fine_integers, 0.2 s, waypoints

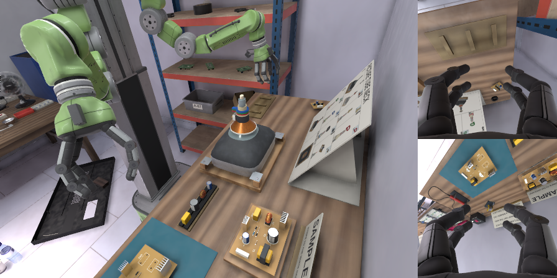R 482 -493 290, 43 -31 -84, 59 81 0, 60, tips 18 -38 147, 18 38 147, -18 38 147, -18 -38 147. L 495 360 151, 28 10 -96, 19 97 16, 63, tips 18 39 146, 18 -40 146, -18 -40 147, -18 40 146. Base. Camera 809 -613 557, -48 65 -59, 85 51 -13
48242,-49314,28978,8063,24650,-2290,5963,1836,-3782,14710,1842,3781,14674,-1842,3794,14667,-1842,-3793,14667,49495,35981,15091,3052,28524,1896,6299,1835,3923,14625,1842,-3976,14641,-1842,-3966,14651,-1842,3974,14640,0,0,0

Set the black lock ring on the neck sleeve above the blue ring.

48221,-49384,28886,8060,24678,-2313,5929,1837,-3777,14713,1842,3748,14707,-1842,3763,14664,-1842,-3761,14663,49434,35892,15097,3054,28558,1872,6342,1835,3937,14626,1842,-4009,14643,-1842,-3999,14654,-1842,4006,14642,2369,1121,-107
